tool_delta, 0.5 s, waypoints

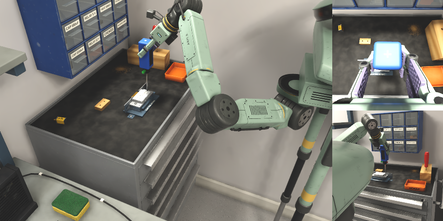R -77 519 1028, -59 76 27, 42 1 91, 41. Base. Camera 734, 0 61 79, 100 0 0

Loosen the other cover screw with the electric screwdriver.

R494499507499499500491 B500500500
